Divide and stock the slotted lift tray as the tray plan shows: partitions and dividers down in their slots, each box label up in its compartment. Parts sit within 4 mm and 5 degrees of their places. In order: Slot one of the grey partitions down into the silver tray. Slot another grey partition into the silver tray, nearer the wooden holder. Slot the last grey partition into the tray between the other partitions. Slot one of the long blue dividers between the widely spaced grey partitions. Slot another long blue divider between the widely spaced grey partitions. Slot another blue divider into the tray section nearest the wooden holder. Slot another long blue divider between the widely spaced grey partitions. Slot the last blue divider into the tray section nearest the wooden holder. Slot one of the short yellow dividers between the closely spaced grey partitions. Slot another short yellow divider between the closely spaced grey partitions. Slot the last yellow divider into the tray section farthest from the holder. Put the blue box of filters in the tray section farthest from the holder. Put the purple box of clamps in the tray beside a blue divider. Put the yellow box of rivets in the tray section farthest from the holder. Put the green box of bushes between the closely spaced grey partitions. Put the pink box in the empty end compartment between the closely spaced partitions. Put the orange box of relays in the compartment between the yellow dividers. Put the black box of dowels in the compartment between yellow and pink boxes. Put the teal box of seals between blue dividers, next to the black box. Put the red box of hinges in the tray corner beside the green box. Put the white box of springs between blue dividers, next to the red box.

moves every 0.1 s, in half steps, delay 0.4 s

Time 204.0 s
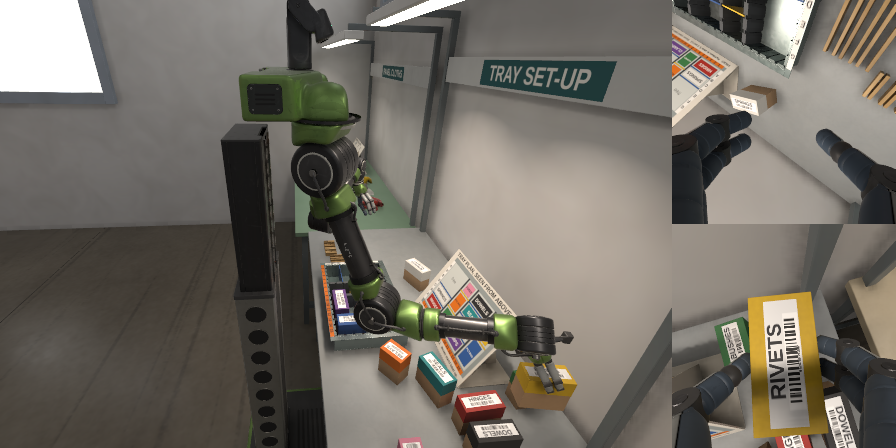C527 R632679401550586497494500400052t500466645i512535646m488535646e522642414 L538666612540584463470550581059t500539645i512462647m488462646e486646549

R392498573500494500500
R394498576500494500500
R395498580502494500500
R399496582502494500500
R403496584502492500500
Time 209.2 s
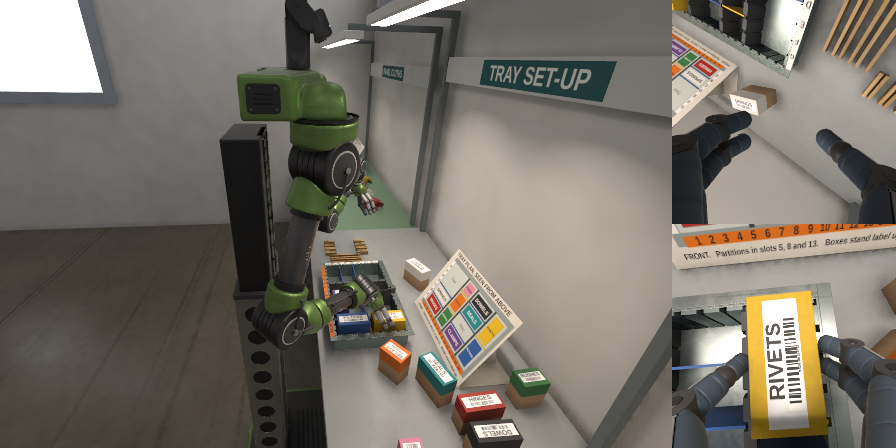C527 R549712481550586507513500401061t500461645i512539646m488539646e469640397 L538666613540584463470550581059t500539645i512462647m488462646e486646549

R500426496500502500500t500496500i500504500m500504500
R508422479502512504500t500488500i500513500m500513500
R516444455503524508500t500484500i500517500m500517500
R523468438503534510500t500487500
R528482428505538510500
R532490426505540510500
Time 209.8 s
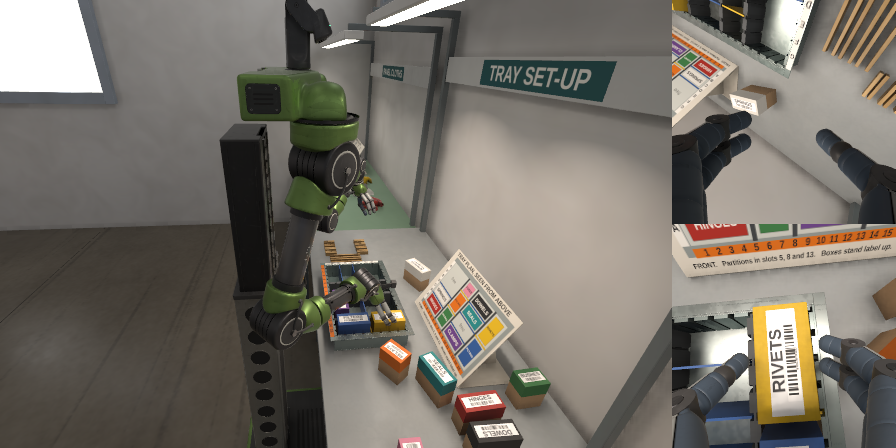C527 R549702480549587506511501401071t500455646i512543647m488543647e467639396 L538666613540584463470550581059t500539645i512462647m488462646e486646549

R534492429507542509500
R534492431507542509500
R536492433507542509500
R542490433507542507500
R546490433509542507500
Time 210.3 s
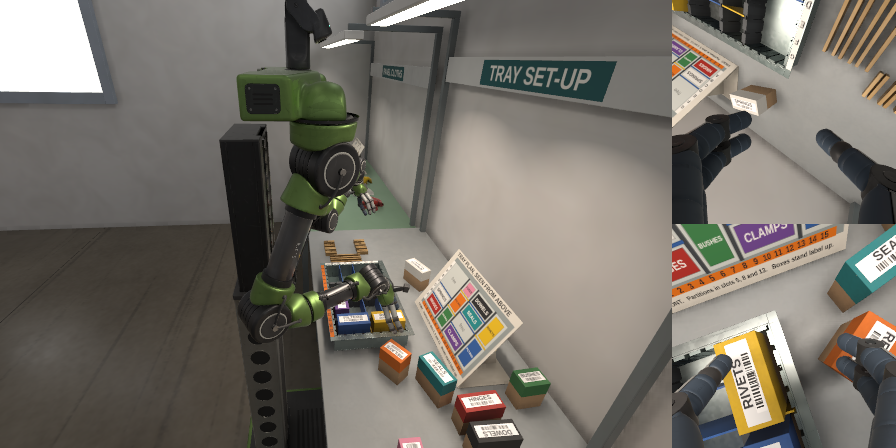C527 R556698465542591497482505402097t500442646i512556646m488556646e458638402 L538666613540584463470550581059t500539645i512462647m488462646e486646549

R549490436512542505500
R551490436512542505500
R551490436512542505500
R555490436512542505500
R563488437514540505500
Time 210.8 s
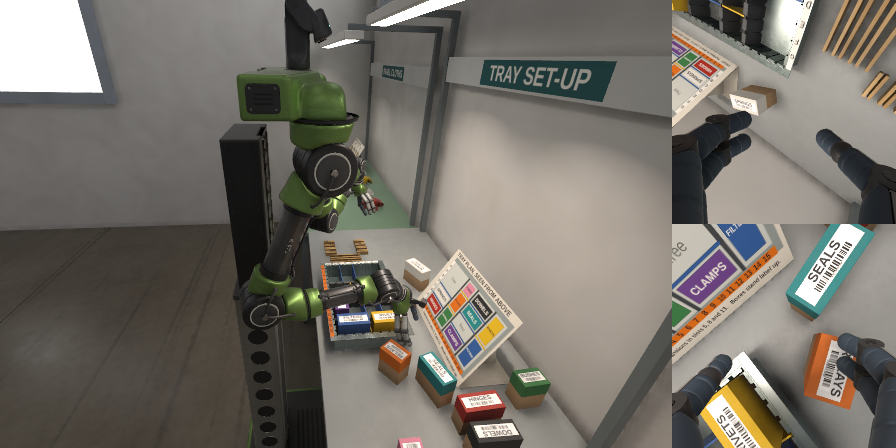C527 R565696450534594492450510414097t500442646i512556646m488556646e455639414 L538666613540584463470550581059t500539645i512462647m488462646e486646549

R575488436516540505500
R585486437518540503500
R593486437520538504500
R601484442520534506500
R609484449520532506500
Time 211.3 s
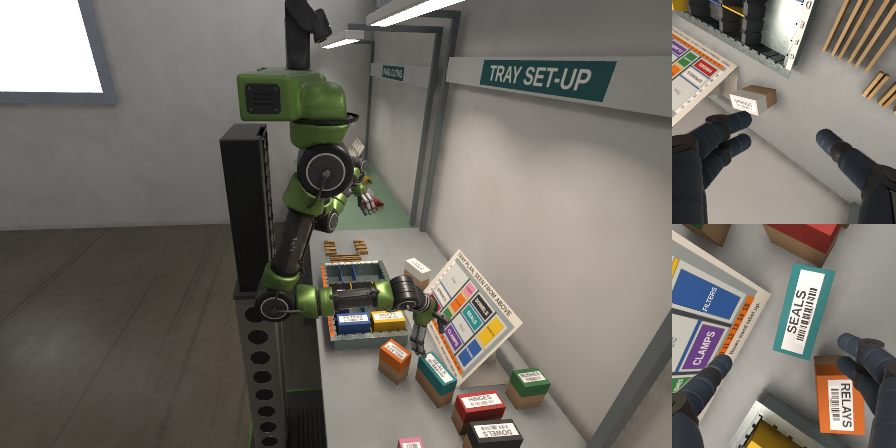C527 R579694436527596492425516436097t500442646i512556646m488556646e465643424 L538666613540584463470550581059t500539645i512462647m488462646e486646549

R614484459519528508500
R619484468521524510500
R623482474521520512500
R624482480521518516500
R623484490520514522500
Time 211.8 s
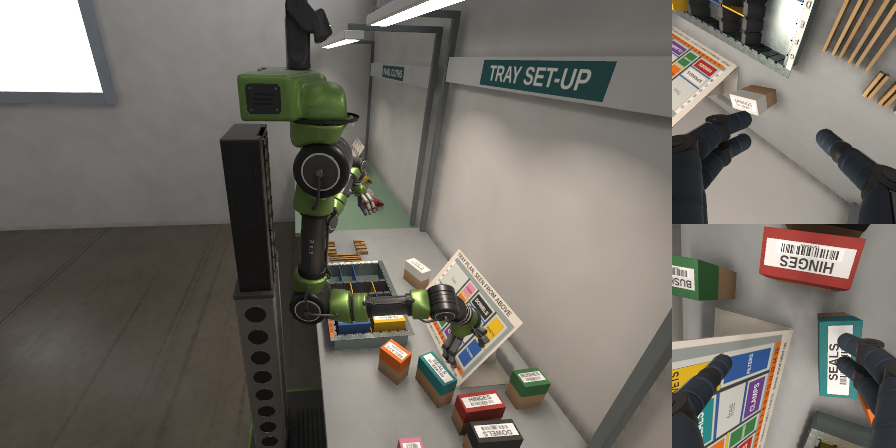C527 R603691424521598502410520462097t500442646i512556646m488556646e490647425 L538666613540584463470550581059t500539645i512462647m488462646e486646549

R625486498520512526500
R622492504520510528500
R610502505520510526500
R576524504513508517500
R538548501
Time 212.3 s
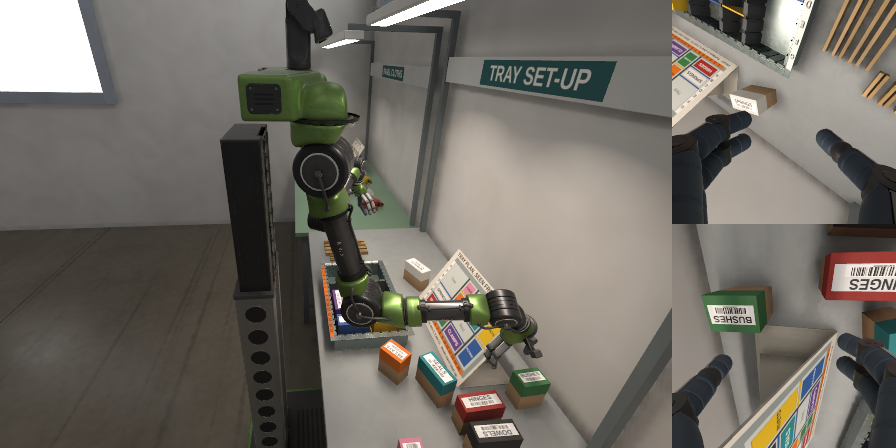C527 R632688420507598516403511478097t500442646i512556646m488556646e526641420 L538666613540584463470550581059t500539645i512462647m488462646e486646549

R508564501
R498564500500500498500
R496544498
R498520498
hold
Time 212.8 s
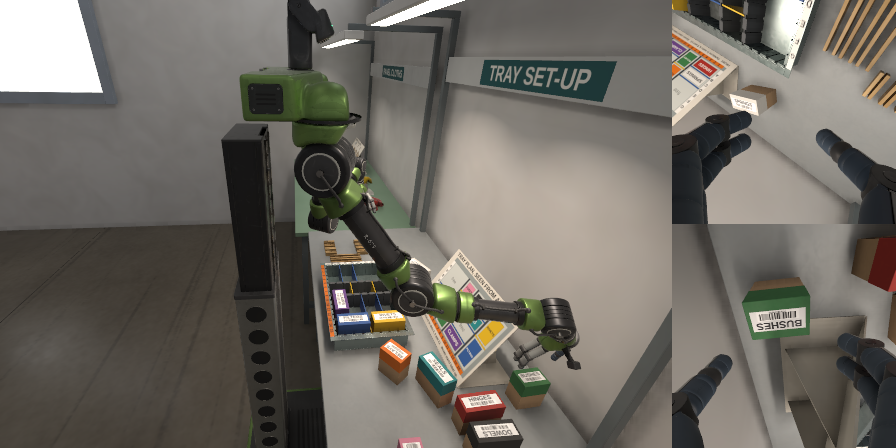C527 R648695422495597525401499483097t500442646i512556646m488556646e548629417 L538666613540584463470550581059t500539645i512462647m488462646e486646549

R498500500
hold
hold
hold
hold
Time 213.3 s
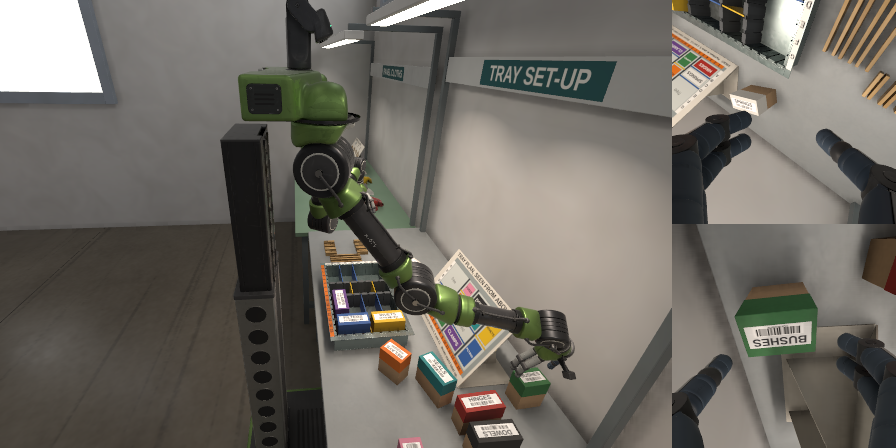C527 R648701421496597525401500483097t500442646i512556646m488556646e549628417 L538666613540584463470550581059t500539645i512462647m488462646e486646549

hold
R498498500
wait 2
R502518498
R508538495500498500500
R508552495
R502550496t500503499i500495500m500495500
R498538500t500504499i500494500
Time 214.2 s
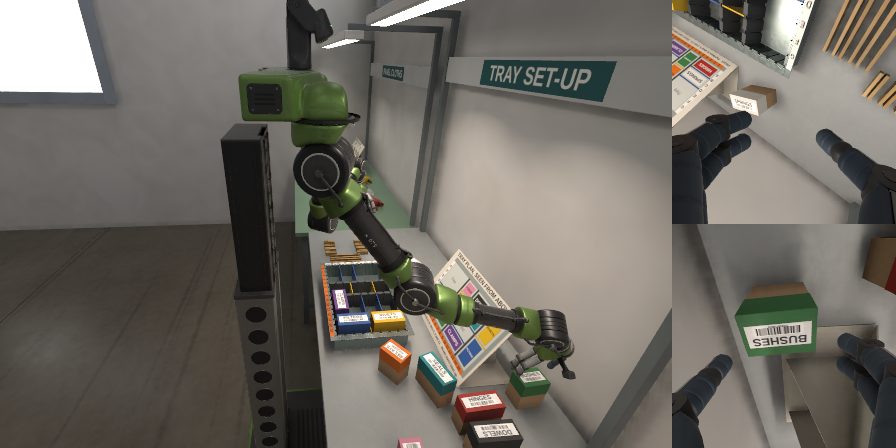C527 R648702422496597525401500483097t500442646i512556646m488556646e550628417 L538666613540584463470550581059t500539645i512462647m488462646e486646549

R496522500t500504500i500494500m500494500
Rt500506500i500494500m500494500
Rt500506500i500494500m500494500
Rt500505500i500499500m500494500
Rt500501500i500499500m500499500
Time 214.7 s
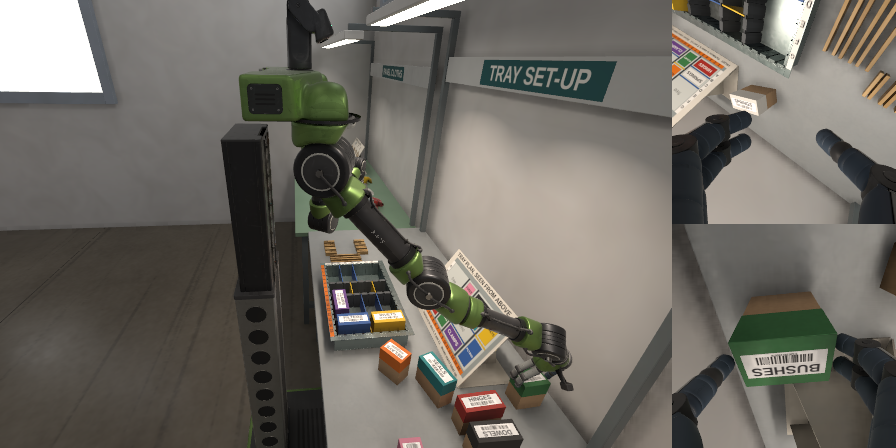C527 R650712421495597525402500482088t500446645i512551646m488552646e557622415 L538666613540584463470550581059t500539645i512462647m488462646e486646549

Rt500509500i500493500m500494500
Rt500517499i500486500m500488500
Rt500522498i500482499m500483499
Rm500483499
Rt500522498i500481499m500481499
R498492500
R498464500
R498428500
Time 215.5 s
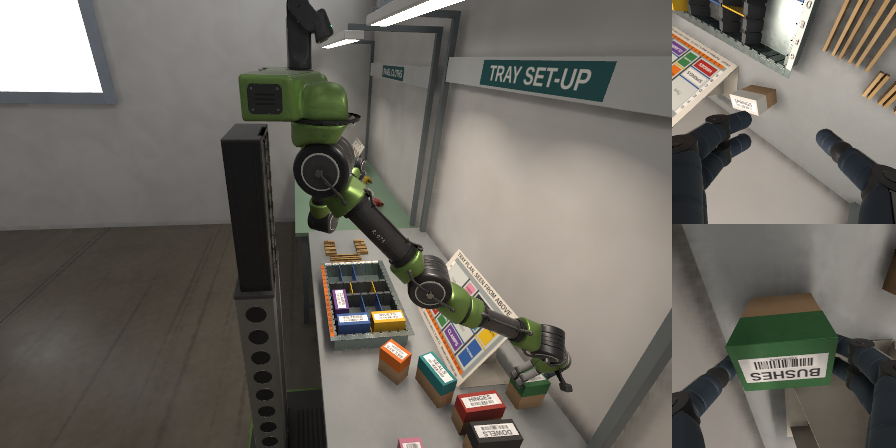C527 R649712421495597525402500482078t500452645i512547646m488547646e557622415 L538666613540584463470550581059t500539645i512462647m488462646e486646549

R496404500
R492398499
R486400497
R476404496
R454416492
R429434490
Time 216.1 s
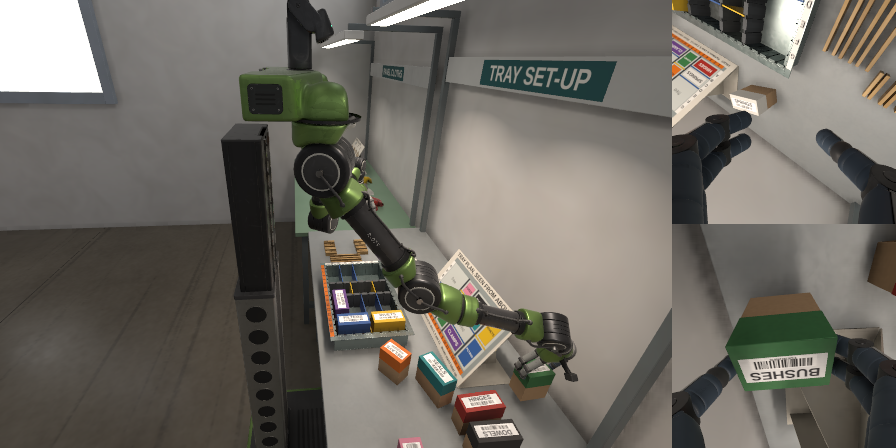C527 R649698421496597525402500482077t500452645i512547646m488547646e550628416 L538666613540584463470550581059t500539645i512462647m488462646e486646549

R409458489
R397476488
R391490485
R391498485
R391500485
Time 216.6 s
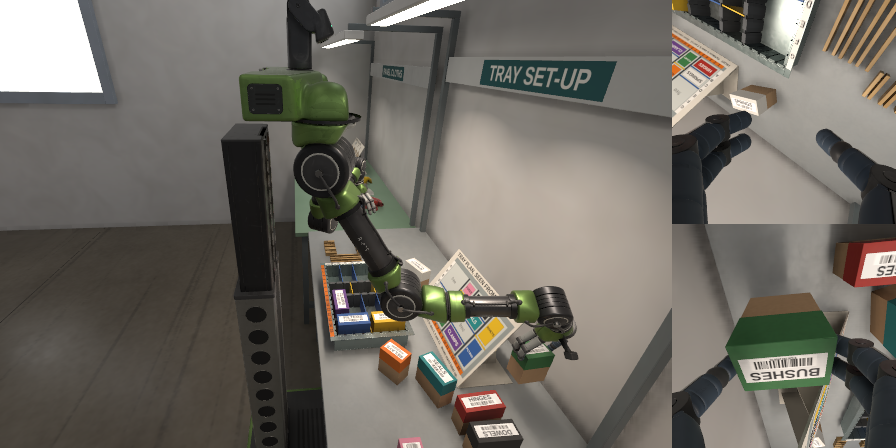C527 R638680419496597525402501482077t500452645i512547646m488547646e538636417 L538666613540584463470550581059t500539645i512462647m488462646e486646549

R393500485
R393500485
R399500488
R428500492
hold
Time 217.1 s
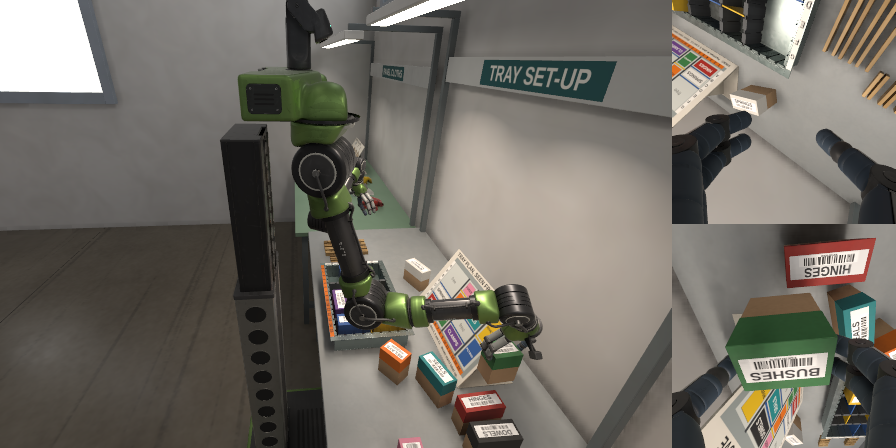C527 R613679416496597525402501482077t500452645i512547646m488547646e516644419 L538666613540584463470550581059t500539645i512462647m488462646e486646549

hold
R498500498
hold
hold
B498507500
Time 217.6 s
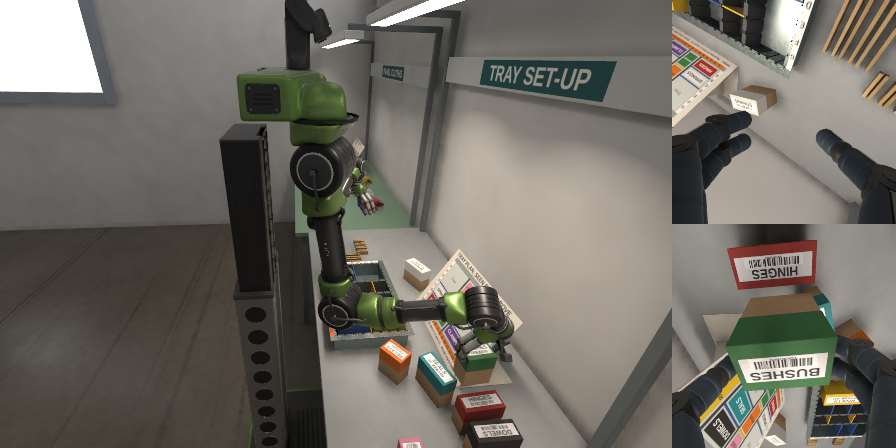C527 R600679415496597525402500482077t500452645i512547646m488547647e505647422 L538666613540584463470550581059t500539645i512462647m488462646e486646549

B495519500
B491532500
B488542500
B485550500
R495494510 B484554500
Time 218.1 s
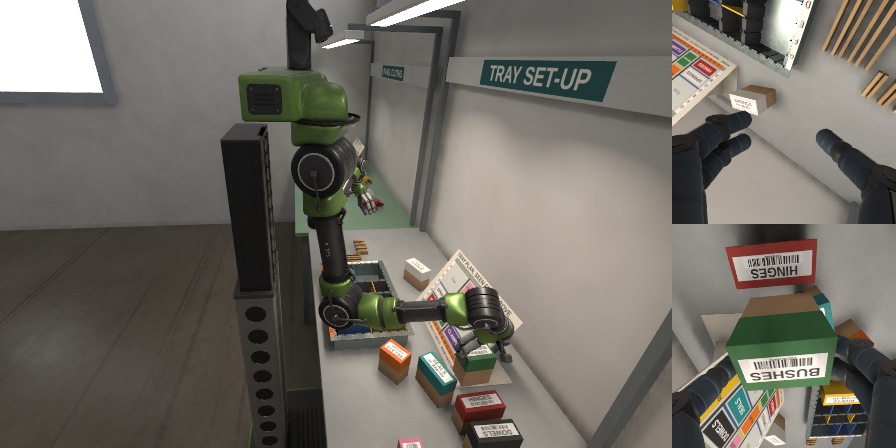C527 R599680416495596526402500482077t500452645i512547646m488547647e503647425 L537665614540584464470549582059t500539645i512462647m488462646e485646552

B485554500
B486550500
B487543500
B490533500
B494522500
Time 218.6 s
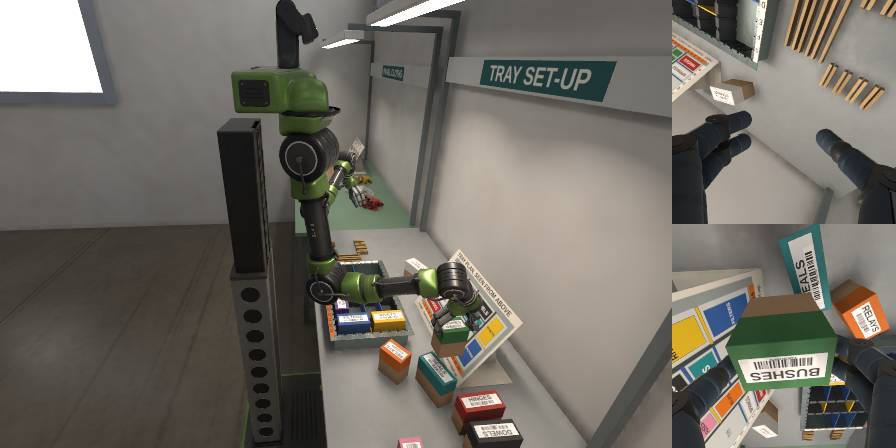C527 R587679445496597525402500482077t500452645i512547646m488547647e492647451 L525666643540584463470550581059t500539645i512462647m488462646e474646578

hold
hold
hold
hold
hold
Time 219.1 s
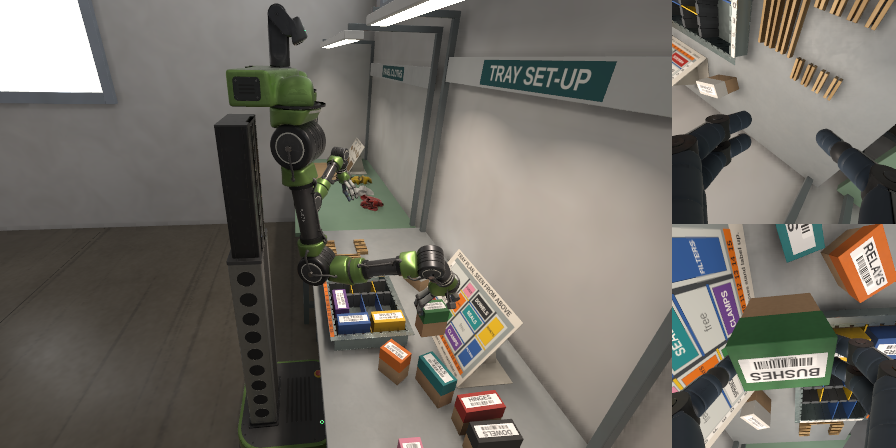C527 R581679460496597525402500482077t500452645i512547646m488547647e486647466 L519666658540584463470550581059t500539645i512462647m488462646e467646593

hold
hold
hold
hold
hold
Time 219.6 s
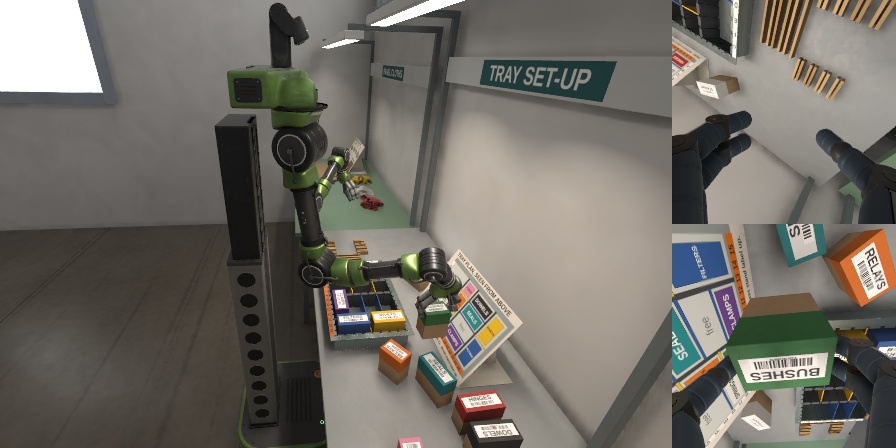C527 R581680458495597525402500482077t500452645i512547646m488547647e486647465 L519666656540584463470550581059t500539645i512462647m488462646e468646593

R496498506492486495500
R491498517483474493500
R486498527477466490500
R486498529475464488500
R486498529475464488500
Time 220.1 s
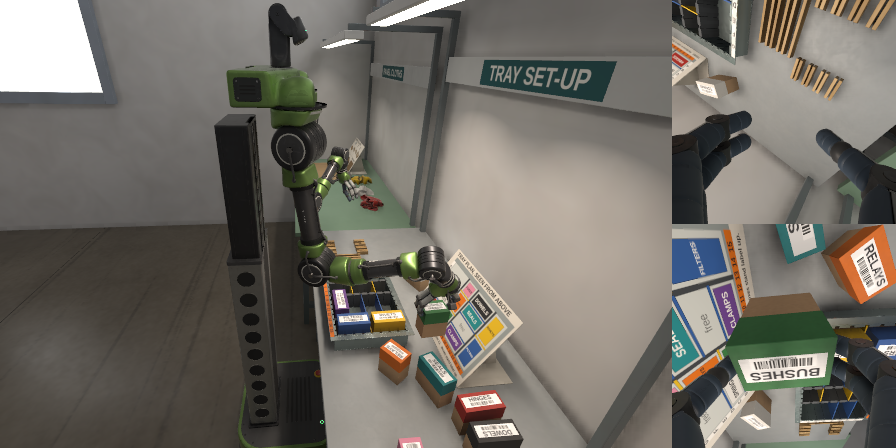C527 R581680459496597524402501480077t500452645i512547646m488547647e486647466 L519666656540584463470550581059t500539645i512462647m488462646e468646593

R486500527475464488500
R488500525477464488500
R486500525477462488500
R486500525477462488500
R484500525477464488500
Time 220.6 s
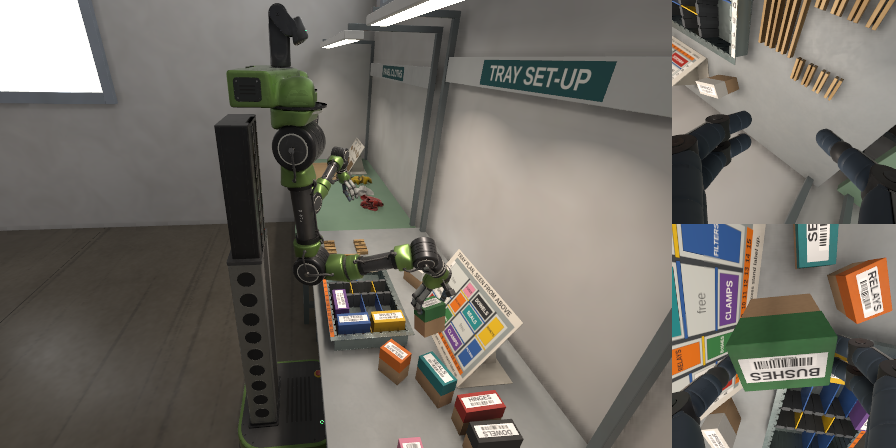C527 R578680465500600503412502453077t500452645i512547647m488547646e480647468 L519666657540584463470550581059t500539645i512462647m488462646e468646593

R484500525477464490500
R484500525477462490500
R484500525477462490500
R486500525477462490500
R484500525477462490500
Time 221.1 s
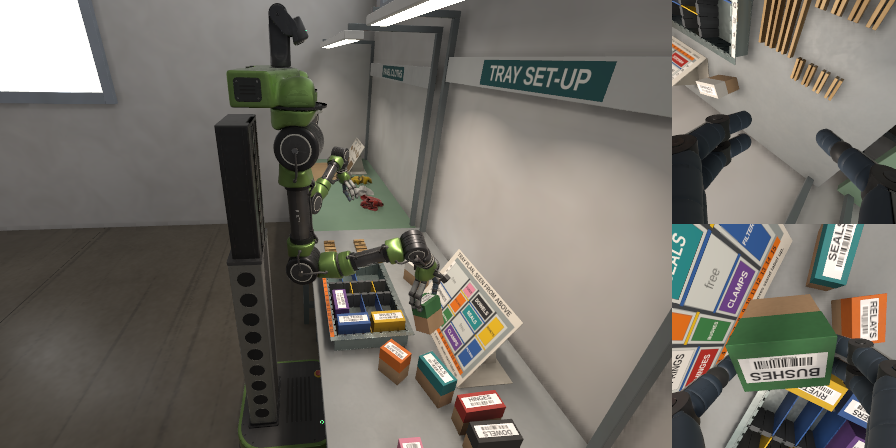C527 R576681470511598486429498429077t500452645i512547647m488547646e474647469 L519666657540584463470550581059t500539645i512462647m488462646e468646593

R484500523479462490500
R482500523479462490500
R482502523479462490500
R482502523477462490500
R482502523479462490500
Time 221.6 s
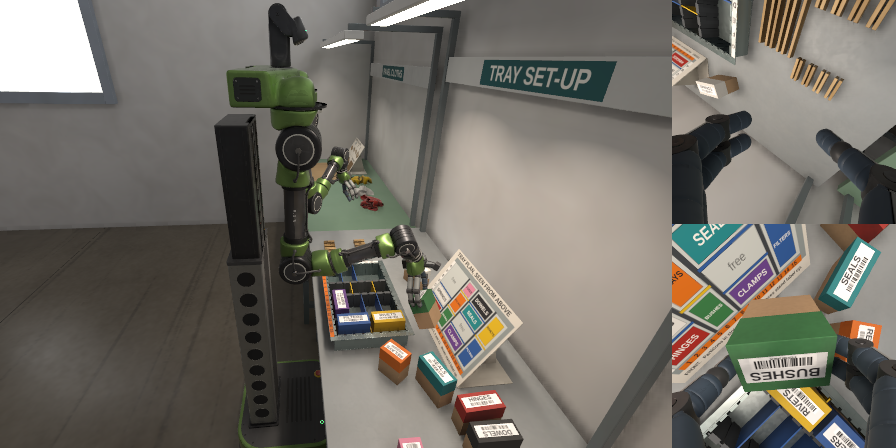C527 R573681476525593473454487412077t500452645i512547647m488547646e467647469 L519666657540584463470550581059t500539645i512462647m488462646e468646593

R482500521479462490500
R480500520479460490500
R480500520479460490500
R480502520479460490500
R480502520479462492500
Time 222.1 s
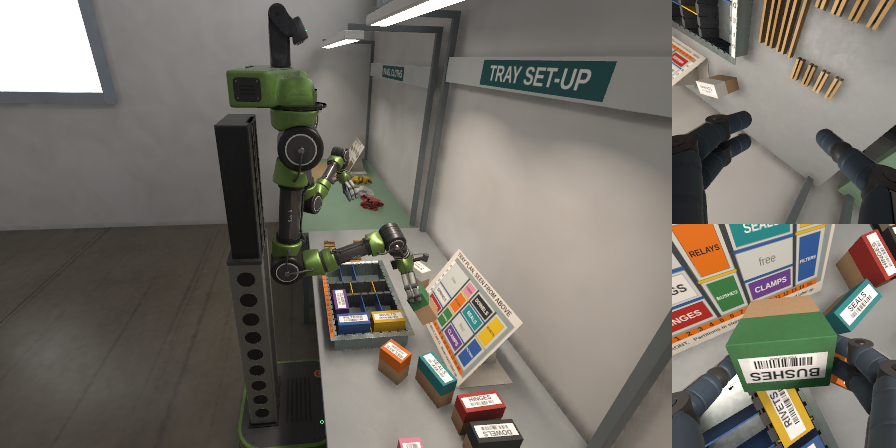C527 R570682481541585467480473406077t500452645i512547647m488547646e461646467 L519666657540584463470550581059t500539645i512462647m488462646e468646593

R480502520479462492500
R480502520479462492500
R480502520479460490500
R480500518479460490500
R478500518481460490500
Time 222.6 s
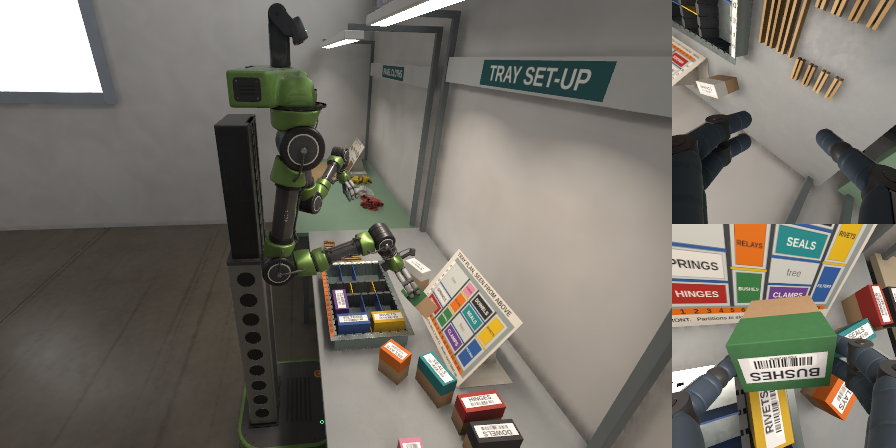C527 R566682487557576469507457410077t500452645i512547647m488547646e454645463 L519666657540584463470550581059t500539645i512462647m488462646e468646593

R480500518481460490500
R480502518479462490500
R480502518479462490500
R480502518479462492500
R478502518479460492500
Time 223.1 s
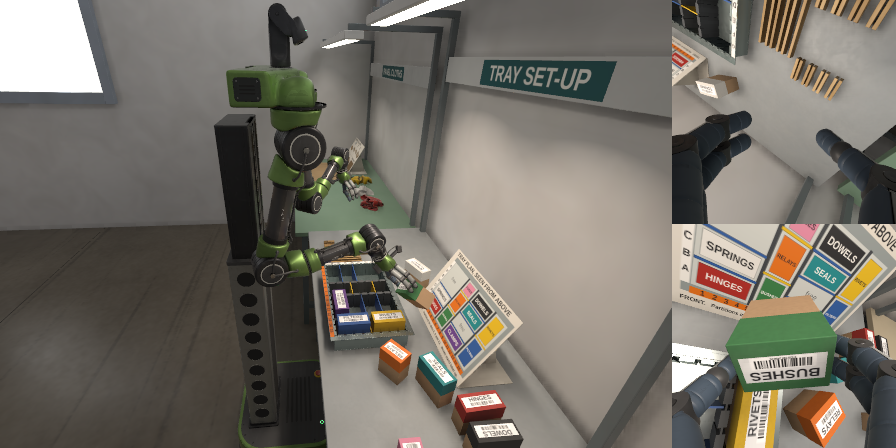C527 R563683492570567477531442424077t500452645i512547647m488547646e449643459 L519666657540584463470550581059t500539645i512462647m488462646e468646593

R478500518479460490500
R478502518479460490500
R478500518481460490500
R477502516481460492500
R477502516481460492500
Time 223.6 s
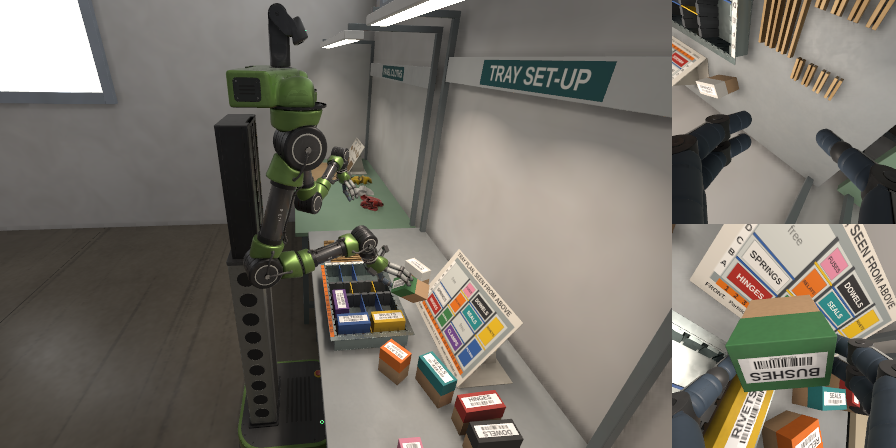C527 R559683496580559490546428448077t500452645i512546647m488546647e445642455 L519666657540584463470550581059t500539645i512462647m488462646e468646593

R477502516481460490500
R477500516481460490500
R477500516481462490500
R479500516479462490500
R477502516479460492500
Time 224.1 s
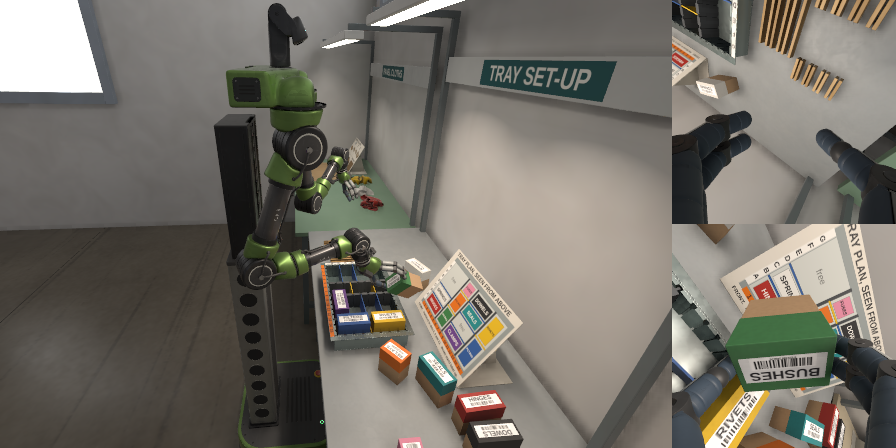C527 R554684501584553508553419477077t500452645i512546647m488546647e441640451 L519666657540584463470550581059t500539645i512462647m488462646e468646593

R477502516481460492500
R479500516481460492500
R479500516481460490500
R479500516481460490500
R477500516481460490500
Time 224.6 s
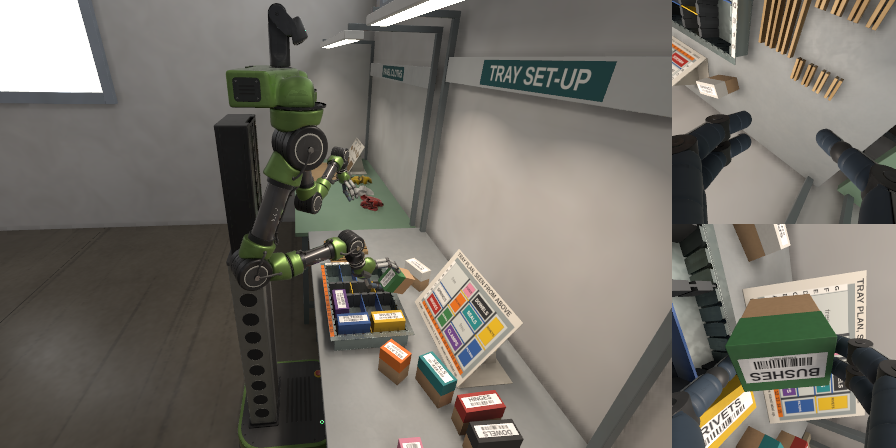C527 R549684506582551526550414508077t500452645i512546647m488546647e439638447 L519666657540584463470550581059t500539645i512462647m488462646e468646593

R477500514481460490500
R477500514481460490500
R477500514481460490500
R477500514481460490500
R477500512481462490500
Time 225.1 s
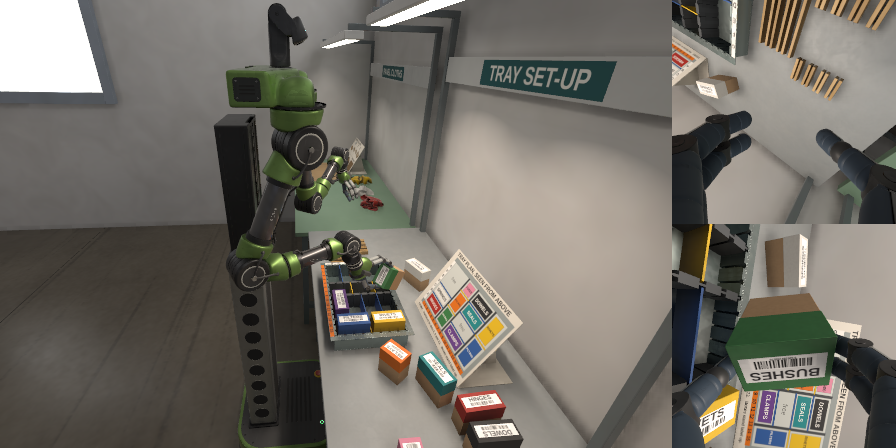C527 R544685510575551543537414536077t500452645i512546647m488546647e437637445 L519666657540584463470550581059t500539645i512462647m488462646e468646593

R477500512481462490500
R475500512481460490500
R475500514481460490500
R477500514481460490500
R479500512483462493500
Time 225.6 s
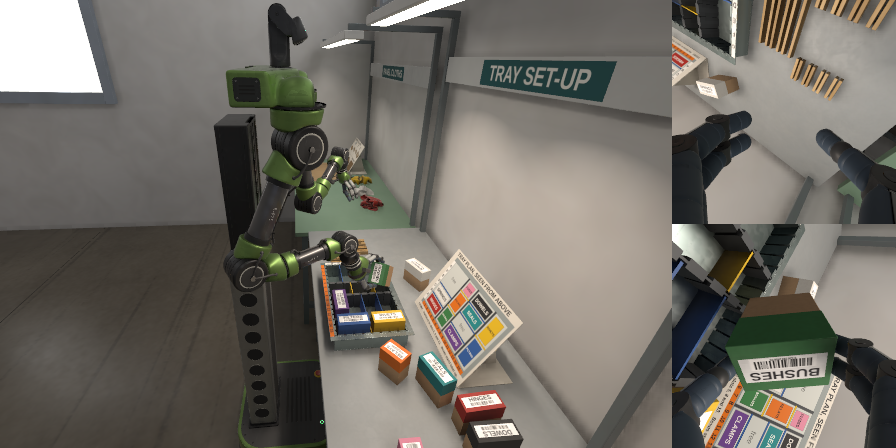C527 R539685514562554557516420558077t500452645i512546647m488546647e437636443 L519666657540584463470550581059t500539645i512462647m488462646e468646593

R485498509488474495500
R492498503
hold
hold
hold
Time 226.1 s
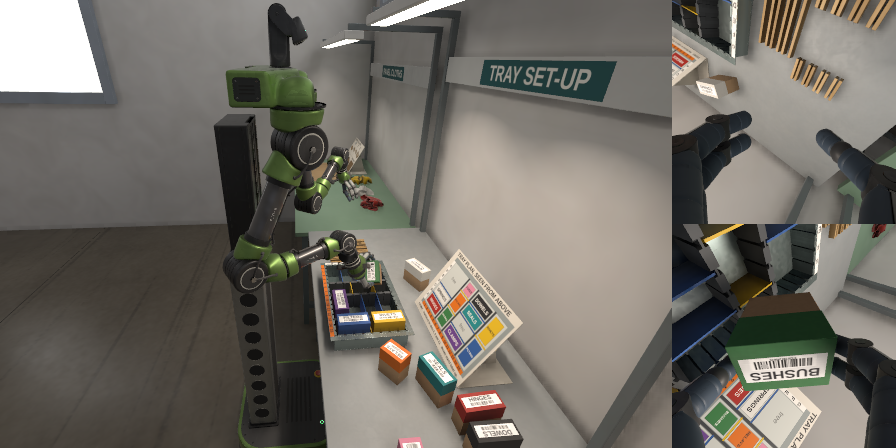C527 R534686517548559565492429570077t500452645i512546647m488546647e437635441 L519666657540584463470550581059t500539645i512462647m488462646e468646593

hold
hold
R500500498
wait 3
R490498505492486495500
R481498511487472493500
R477500514481462490500
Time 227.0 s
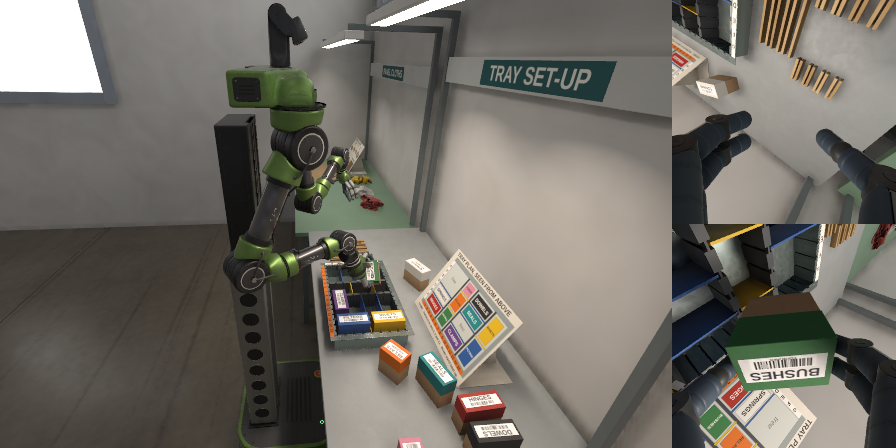C527 R534686518547559565491430571077t500452645i512546647m488546647e438636441 L519666657540584463470550581059t500539645i512462647m488462646e468646593

R477500514481460490500
R477500512481460490500
R475500512481460490500
R475500512481460490500
R477498512481460490500
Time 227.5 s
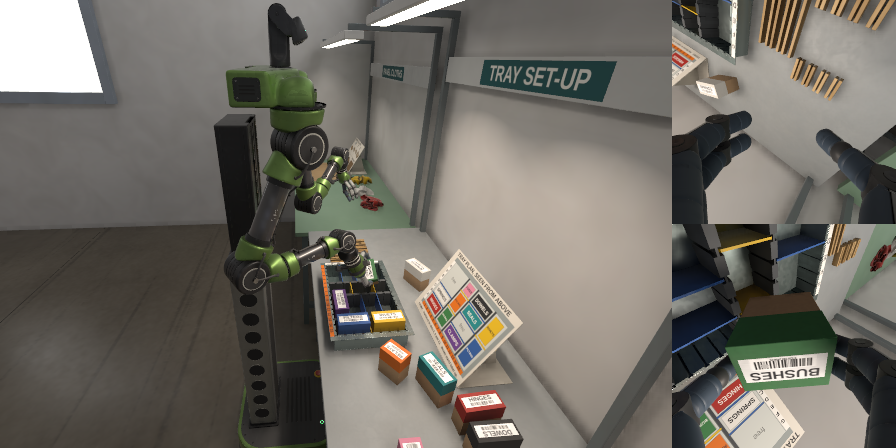C527 R531686520538564567476437574077t500452645i512546647m488546647e440636440 L519666657540584463470550581059t500539645i512462647m488462646e468646593

R477498510483460489500
R477500510483460489500
R475500510483460489500
R477498510481460488500
R477498510481460486500
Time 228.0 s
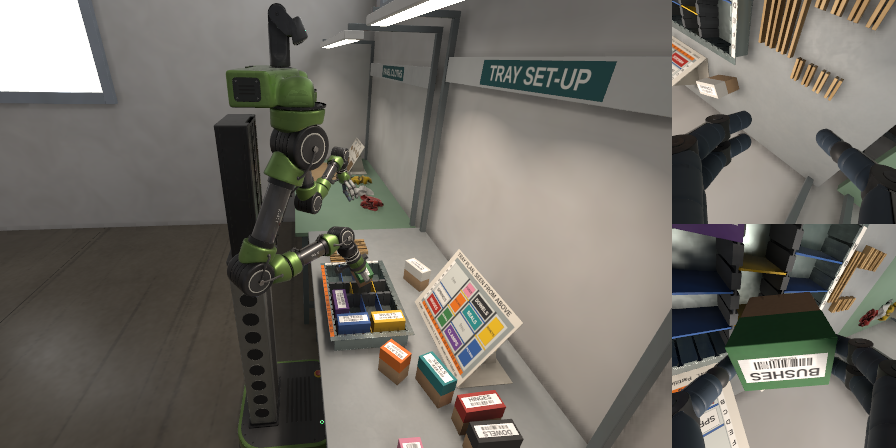C527 R525687523522572566448452570077t500452645i512547647m488546647e443636438 L519666657540584463470550581059t500539645i512462647m488462646e468646593

R477498510483460487500
R477498510483462487500
R475498510483462489500
R475500510483460489500
R475500510483460489500
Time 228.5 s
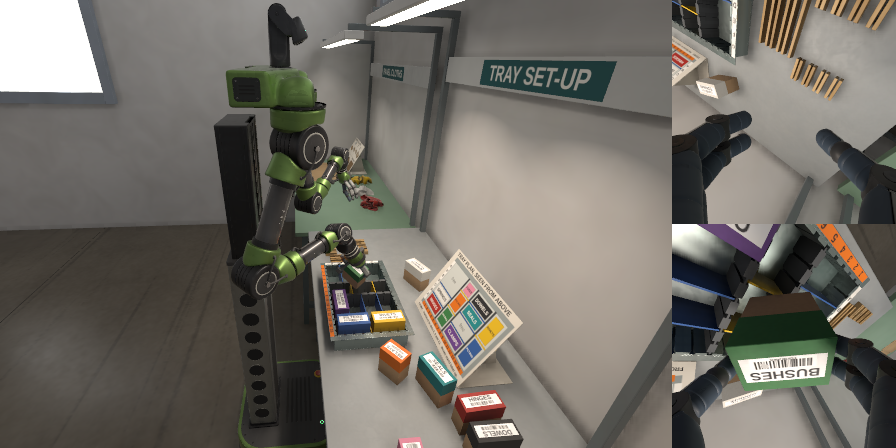C527 R520687525509580559423468555077t500452645i512547647m488546647e447637435 L519666657540584463470550581059t500539645i512462647m488462646e468646593

R475500510481460488500
R475498510481460488500
R477498510481460488500
R477498510483460489500
R477500510483460487500
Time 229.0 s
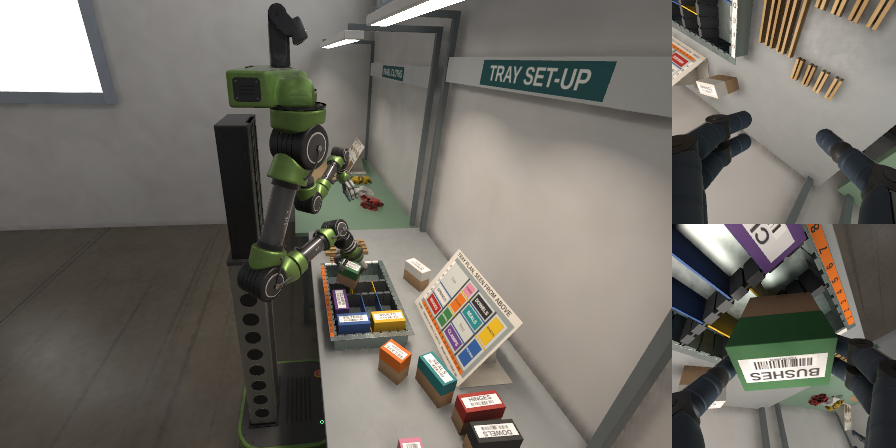C527 R515688528500588548407482532077t500452645i512547647m488547647e452638434 L519666657540584463470550581059t500539645i512462647m488462646e468646593

R477504508483462487500
R479510508485466489500
R479514508487472493500
R486512505492482495500
hold
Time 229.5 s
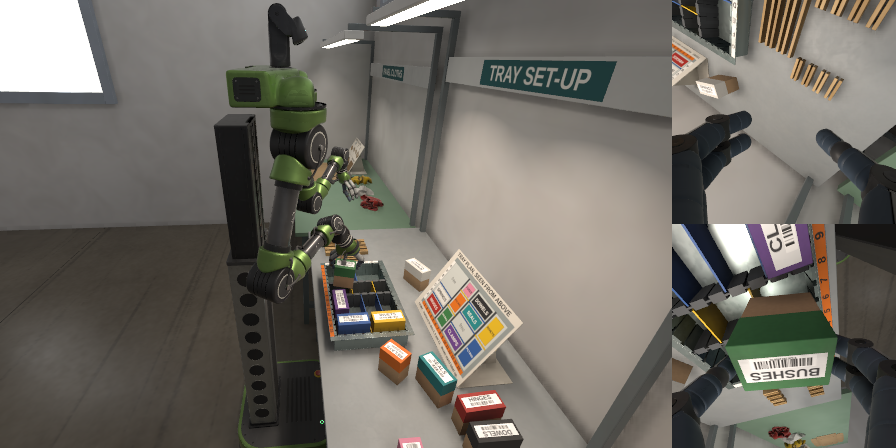C527 R509688530496594534400495502077t500452645i512547647m488547647e458639434 L519666657540584463470550581059t500539645i512462647m488462646e468646593

hold
R498498500500500500500
hold
hold
R496502498
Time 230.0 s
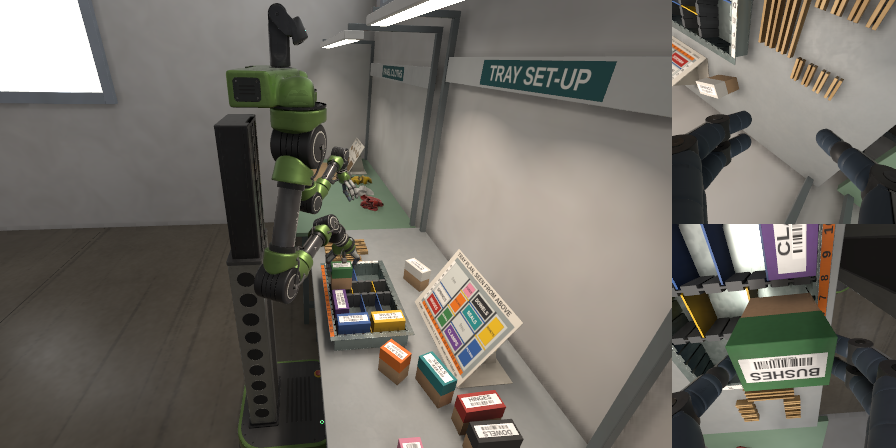C527 R506691531496597526401499486077t500452645i512547647m488547647e461640434 L519666657540584463470550581059t500539645i512462647m488462646e468646593

R496508500498500500500
R496522500
R498536500
R498552498
R498564498
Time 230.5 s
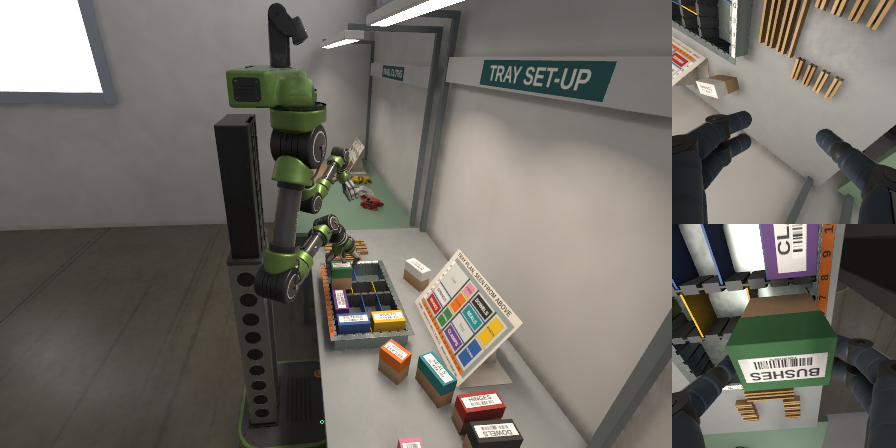C527 R506691532496597525401499486077t500452645i512547647m488547647e461640434 L519666657540584463470550581059t500539645i512462647m488462646e468646593

R498566498
R498562498
R498548498
R498532498500502498500t500517499i500487499m500487499
R498516498t500506500i500495500m500496500
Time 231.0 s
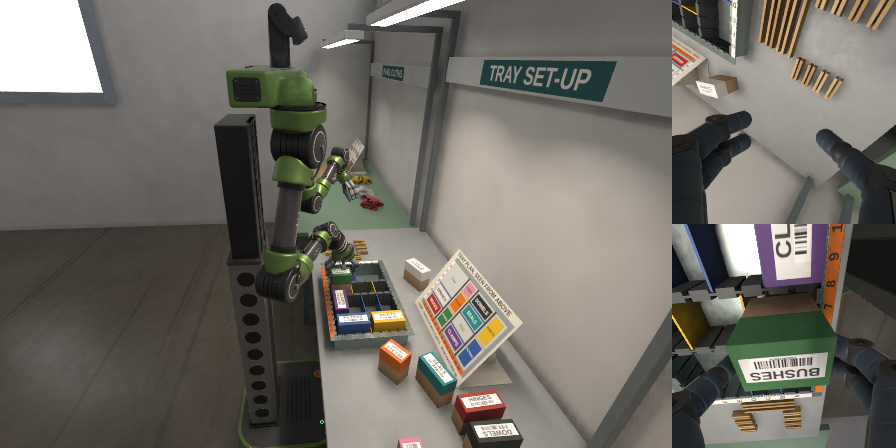C527 R506702532496597524401499486077t500452645i512547647m488547647e462640435 L519666657540584463470550581059t500539645i512462647m488462646e468646593

Rt500499500i500501500m500501500
Rt500498500i500502500m500502500
Rt500497500i500503500m500503500
Rt500497500i500504500m500504500
Rt500497500
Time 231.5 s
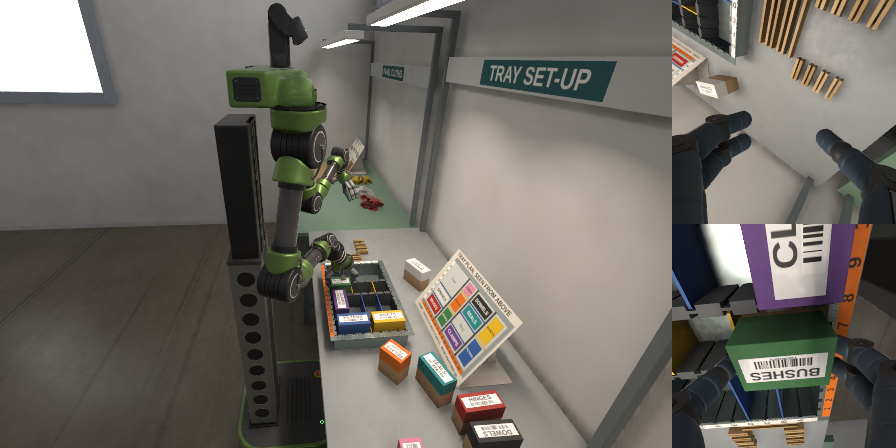C527 R506711532497597524401500487079t500451645i512548647m488548646e462641436 L519666657540584463470550581059t500539645i512462647m488462646e468646593

Ri500501500m500501500
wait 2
R500460498
R504426494t500506500i500496500m500496500
R530424474500508502500i500495500m500495500
R558450451498516502500t500506500i500495500m500495500
R584476431496524502500t500506500i500495500m500495500
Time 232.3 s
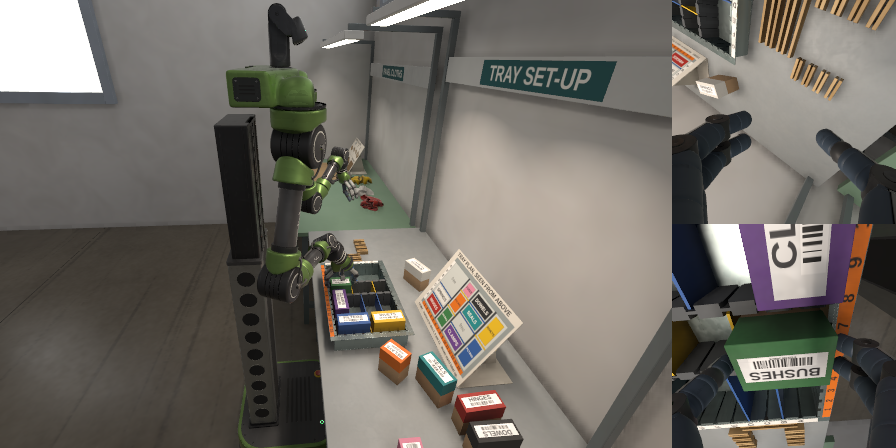C527 R506711532497597524401500487088t500446645i512552647m488552647e462640435 L519666657540584463470550581059t500539645i512462647m488462646e468646593

R595490421496528502500i500495500m500495500
R601496418496528502500i500498500m500498500
R601498416496528502500t500509500i500493500m500493500
R599500412496530502500t500503500i500498500m500498500
R594500405494532502500t500499500
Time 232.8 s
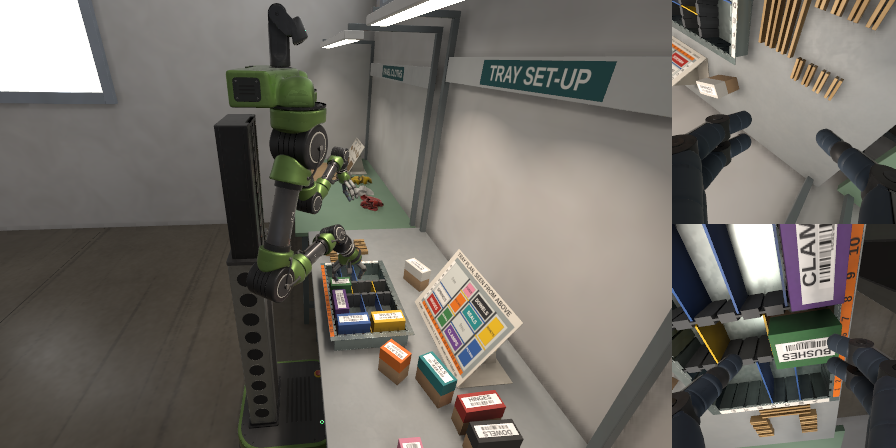C527 R518699523498597523400498498074t500455645i512546647m488546646e451640439 L519666657540584463470550581059t500539645i512462647m488462646e468646593

R588500401494532502500
R583500396494534502500
R577500392494534504500
R573500388494534504500
R568498385492534503500
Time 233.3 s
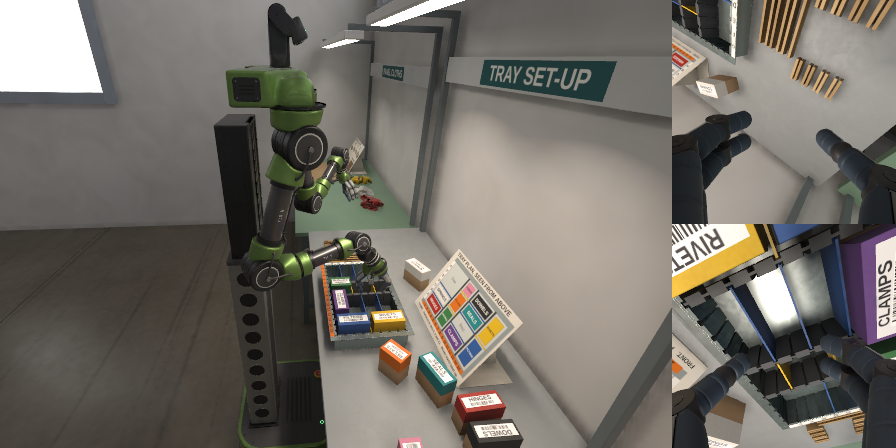C527 R540698503500598521402496521066t500459645i512541647m488541646e447642456 L519666657540584463470550581059t500539645i512462647m488462646e468646593

R562498383492536503500
R552498378492536501500
R542500373494536504500
R533500370494536504500
R527498370494536504500
